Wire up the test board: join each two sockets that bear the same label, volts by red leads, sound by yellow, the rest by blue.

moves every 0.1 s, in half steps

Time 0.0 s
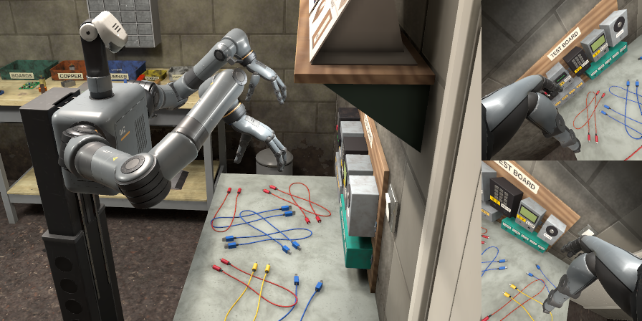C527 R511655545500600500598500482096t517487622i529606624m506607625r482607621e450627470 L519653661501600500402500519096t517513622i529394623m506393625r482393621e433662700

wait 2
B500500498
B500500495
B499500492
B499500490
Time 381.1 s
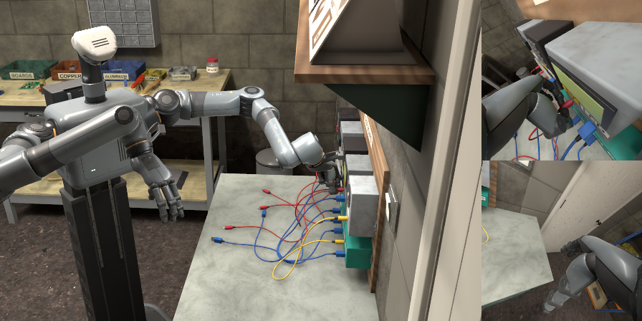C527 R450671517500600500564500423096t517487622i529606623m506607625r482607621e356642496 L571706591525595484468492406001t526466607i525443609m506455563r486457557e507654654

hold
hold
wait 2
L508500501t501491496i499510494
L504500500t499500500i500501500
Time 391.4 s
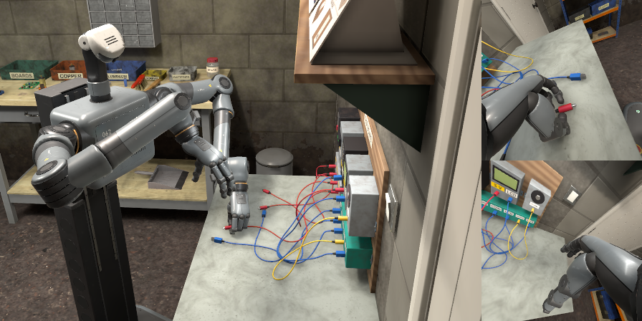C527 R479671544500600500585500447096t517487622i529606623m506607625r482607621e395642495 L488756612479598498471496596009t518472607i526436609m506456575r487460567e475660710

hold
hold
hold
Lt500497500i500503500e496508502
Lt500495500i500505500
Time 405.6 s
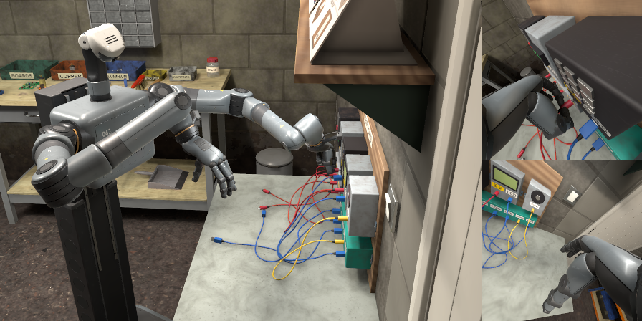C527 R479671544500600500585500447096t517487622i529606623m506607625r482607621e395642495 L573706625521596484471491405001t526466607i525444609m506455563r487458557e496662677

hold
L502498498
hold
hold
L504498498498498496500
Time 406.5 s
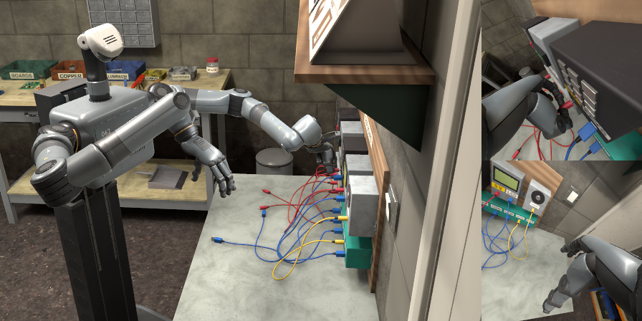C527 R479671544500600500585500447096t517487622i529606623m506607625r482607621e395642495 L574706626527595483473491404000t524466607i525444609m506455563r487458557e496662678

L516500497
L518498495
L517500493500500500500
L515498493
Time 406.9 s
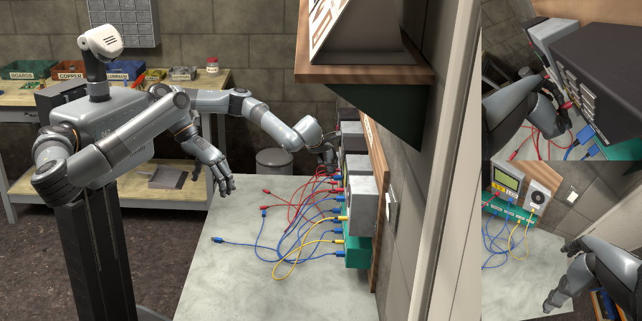C527 R479670544500600500585500447096t517487622i529606623m506607625r482607621e396642495 L575707626528594483473491404000t523466606i525443609m506455563r487458557e496662678

L515498493
hold
hold
L515500491
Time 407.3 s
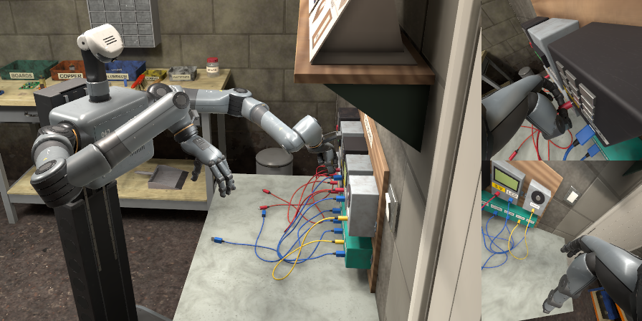C527 R479670544500600500585500447096t517487622i529606623m506607625r482607621e396642495 L575707626528594484473491404000t523466606i525443609m506455563r487458557e496662677

L517502491
L517502491
L517502491
hold
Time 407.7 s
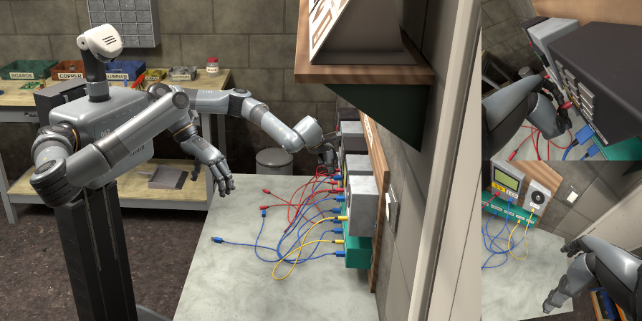C527 R478670544500600500585500447096t517487622i529606623m506607625r482607621e396642495 L576707626529594484473491404000t523466606i525443609m506455563r487458557e496663677

hold
L510502497t502491496i499510495
L504500498500500500500t500500501i500501500
L502500498t500501500i500499500
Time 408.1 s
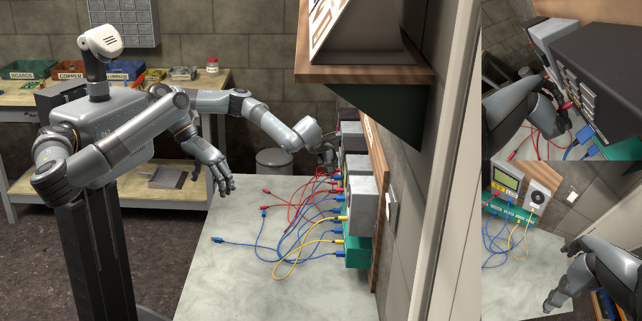C527 R479671544500600500585500447096t517487622i529606623m506607625r482607621e395642495 L575707626529594483473491404001t523467607i525443610m506455563r487458557e496662678

L500502500500498502500t500501500i500499500
L494502500498494500500t500502499i500499499
L490502499496488500500i500499500
L486502501494484500500t500502500i500499499
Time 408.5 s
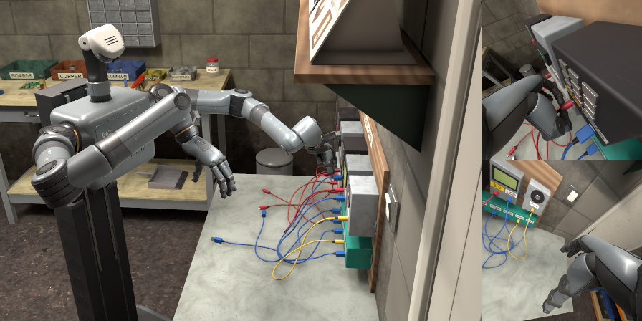C527 R479671543500600500585500447096t517487622i529606623m506607625r482607621e395642495 L575707625530594483478490403005t523469606i525440610m506455563r487458557e496663678

R500500502 L484500503494484500500t500501500
L484500501494484500500t500499500
L486500499496484500500t498498501i500498500m500501504r500501503
L492500499t496499501m500500506r500501505
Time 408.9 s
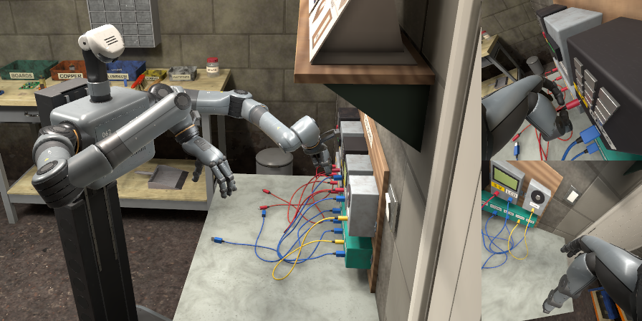C527 R479671544500600500585500447096t517487622i529606623m506607625r482607621e396642495 L571707626533593483490486402005t522469607i525440609m506455564r487459557e496664678

R500500498 Lt496500501m500500506r500502506
L500500498500500500500m500500506r500501506
Lt498501500m500501505r500500505
Lt499498500i500503500m500501504
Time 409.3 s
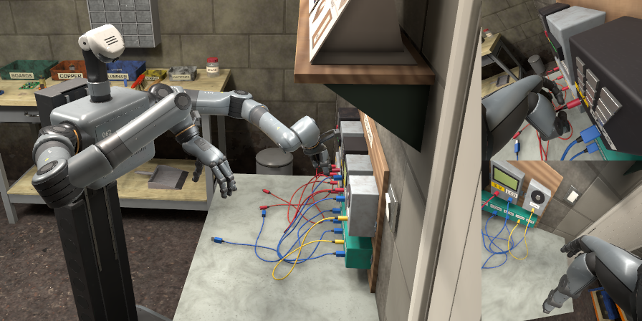C527 R479671544500600500585500447096t517487622i529606623m506607625r482607621e396642495 L571707626533593483491485401005t518469607i525438609m506456573r487460565e496664678

Lt499495500i500505500
Li499505500r500500501
Li500505500
Lt500497500i500505500
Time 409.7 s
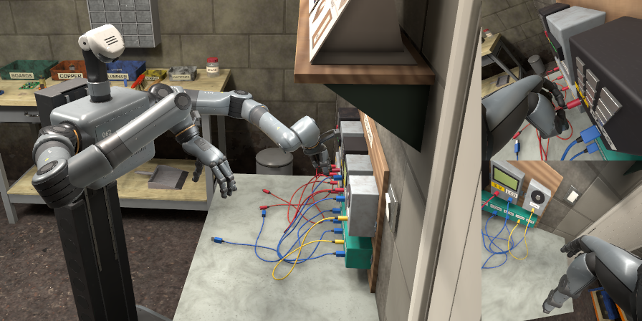C527 R479671544500600500585500447096t517487622i529606623m506607625r482607621e396642495 L571707626533593483491485401000t517464607i525444609m506456574r487460567e496664678

Li500505500
Lt500497500i500505499
Lt500496500i500500499
Lt500495500
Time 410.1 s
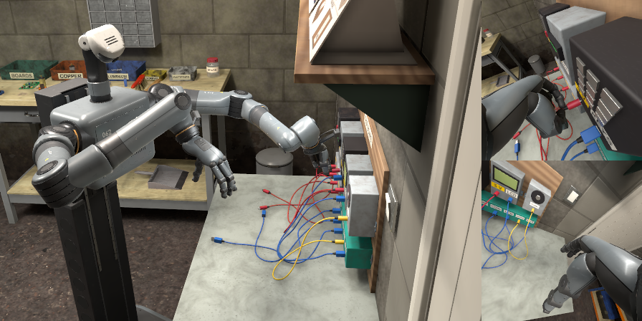C527 R479671544500600500585500447096t517487622i529606623m506607625r482607621e396642495 L571707626533593483491485401000t517463608i524447610m506456574r487460567e496664678

Lt500495499
Lt500495499
Lt500495499
Lt500497499
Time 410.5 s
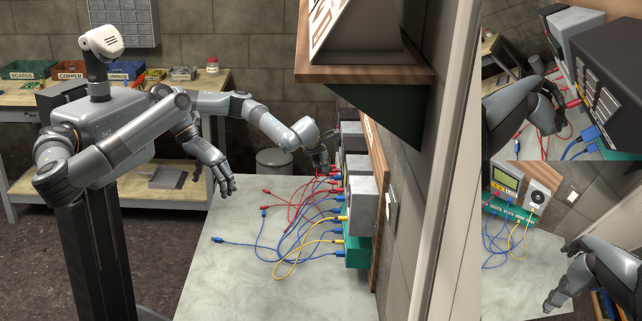C527 R479671544500600500585500447096t517487622i529606623m506607625r482607621e396642495 L571707626533593483491485401000t517460608i525444610m506456574r487460567e496664678

Lt501492495i499508495m500500499r500500499
Lt503485490i499515490m500500497r500500497
Lt504482488i499518487
Lt503484489i499516489m500500497r500500497
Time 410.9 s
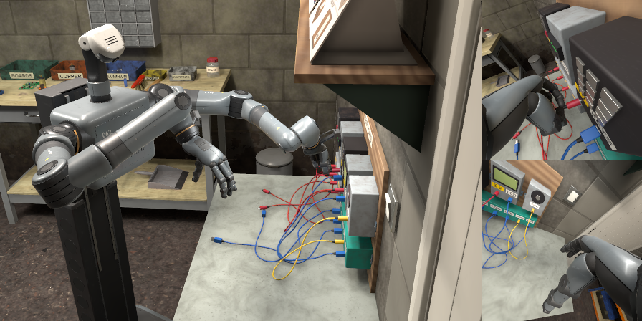C527 R479671544500600500585500447096t517487622i529606623m506607625r482607621e396642495 L571707626533593483491485401000t517458607i525446609m506456572r487460564e496664678

Li499516489m500500497r500500497
Lt504483489m500500497r500500497
L502498498i499517488m500500497r500500497
L504498498i499518488m500500497r500500497
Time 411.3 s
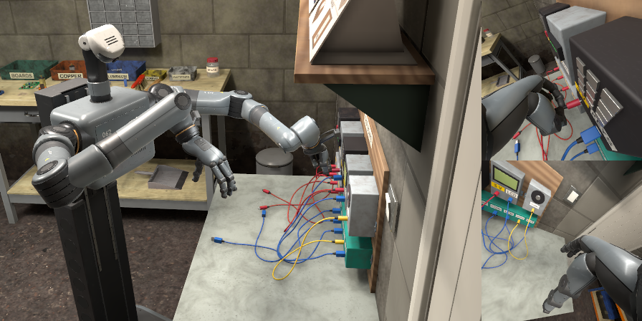C527 R479671544500600500585500447096t517487622i529606623m506607625r482607621e396642495 L571707626533593483491485401000t517458607i525446609m506456568r487460561e496664678

L508498497t504482488i499518487m500500497
L512498495m500500497r500499498
L518498495
L522496496m500499498r500499499
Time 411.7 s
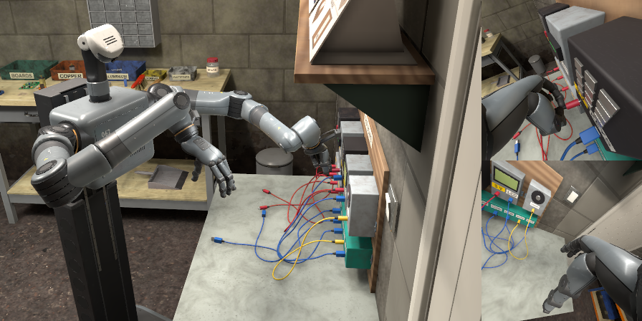C527 R479671544500600500585500447096t517487622i529606623m506607625r482607621e396642495 L572707626533593484491486401000t516457607i525446609m506456565r487459558e496665677

L525496494t505482488r500499499
R506502496 L527498490r500499499
R506504494 L527500488r500499499
hold
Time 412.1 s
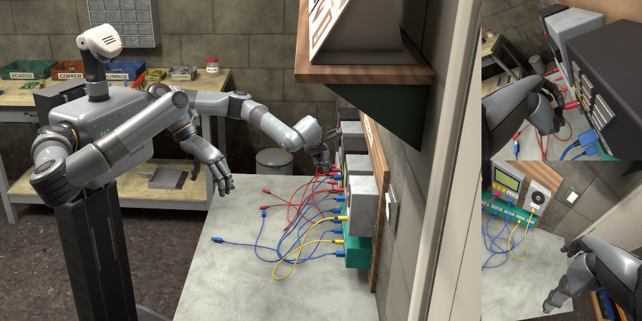C527 R478670544500600500585500447096t517487622i529606623m506607625r482607621e395642495 L572707626533593484492486401000t514457606i525446609m506455564r487458557e496665676

hold
hold
hold
L516502495
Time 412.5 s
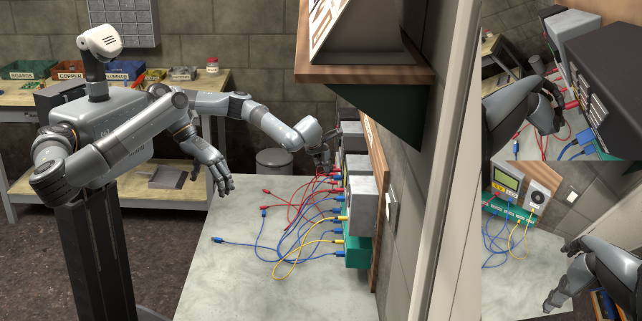C527 R478670544500600500585500447096t517487622i529606623m506607625r482607621e395642495 L573706625533593484492486401000t514457606i525446609m506455564r486457557e497665675

L510500497t506487492i499514490m500500501r500500501
R510504499 L506502500500500500500t504501498i500502496m500501505r500501505
L502502500t502513502i501491500m500499507r500500507
L502500500t501517503i501488500m500500509r500502508e500492504
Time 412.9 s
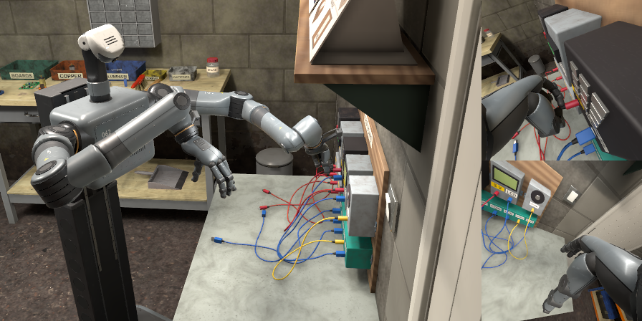C527 R479671543500600500585500447096t517487622i529606623m506607625r482607621e395642495 L573706625534593483492485401000t515460605i525444607m506456568r487458561e496664676

R502500500 L502500504t502518504i501487502m500500507
Lt502509501i501494501m500501504r500501503
R500498502 L498500504t501502499i500499500
Li500501500
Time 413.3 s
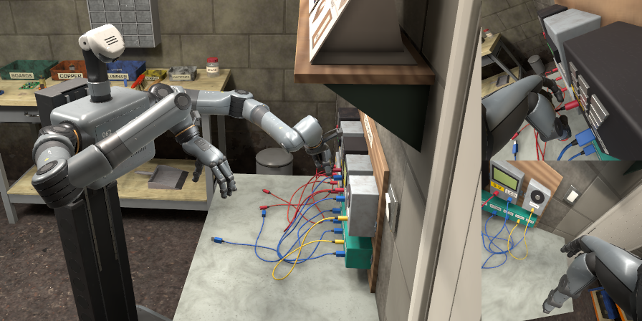C527 R479671544500600500585500447096t517487622i529606623m506607625r482607621e395642495 L573707626533593483491485401015t517476608i526433609m506456575r487460566e496663677

R500500500
L496498500t500497500i500503500
L484480503t501498499i500502499
R498500498 L468460504500504500500t501494498i500506498m500500498r500500498
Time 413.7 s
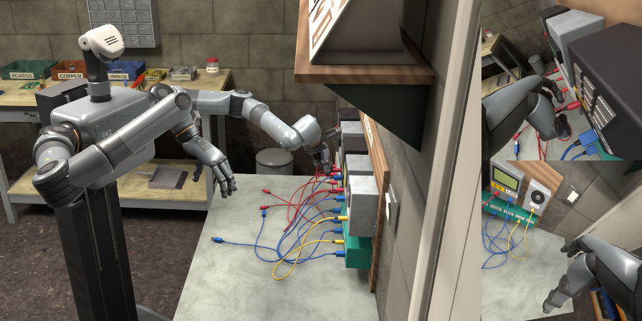C527 R480671544500600500585500447096t517487622i529606623m506607625r482607621e396642495 L572705626533593484492486401011t517473608i526435609m506456575r487459566e496663679

L450456498498522496500t500501500i500501500m500500501r500501500
L438468492496544494500t500497499i500504499m500500499r500500499
L439486484495558492500t499501501i500498501m500500501r500500501
L447500478495564492500t500500501e456460575
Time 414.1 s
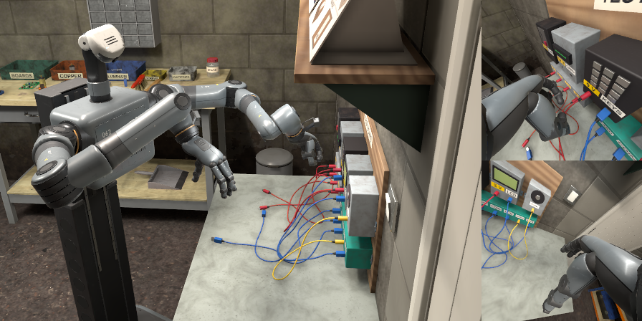C527 R479671544500600500585500447096t517487622i529606623m506607625r482607621e395642495 L559698624532591472463485408007t517470607i525438608m506456574r487460566e490658692

L452506476492568493500e455456569
L452508476492568495500e449450566
L448508476492570495500
L446506476490570495500
